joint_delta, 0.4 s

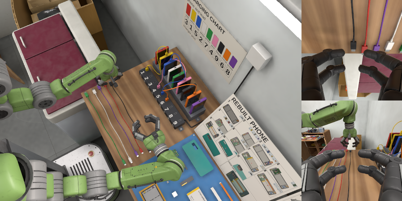R joints 19 -2 43 55 143 -144 62, 493 -89 177, -3 99 -11, 100 3 0, 24, tips 18 -20 131, 18 20 131, -18 20 130, -18 -20 131. L joints -2 -25 79 52 35 -133 46, 474 241 53, 1 23 -97, -100 2 0, 35, tips 18 30 132, 18 -21 131, -18 -21 131, -18 22 131. Torso joints 736. Base. Camera 366 -433 1172, 19 37 -91, 87 -49 -2

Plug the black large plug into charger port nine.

R500500500500500500500501i500500500m500499500r500500500 L505499500497503501504488t500489499i500503500m500503500r500496500 B500500500
